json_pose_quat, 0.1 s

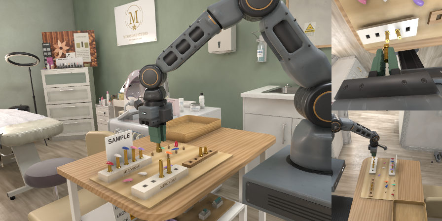R 435 245 162, -1 -1 -100, 6 -100 1, 11. Base. Camera -126 741 391, 71 -68 -19, -70 -71 -5
{"arm": {"position": [0.435, 0.245, 0.162], "rotation": [0.005, 1.000, 0.031, -0.004], "gripper": 0.011}, "base": [0.000, 0.000, 0.000]}

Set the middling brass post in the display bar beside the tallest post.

{"arm": {"position": [0.431, 0.276, 0.129], "rotation": [0.002, 1.000, 0.031, -0.004], "gripper": 0.000}}
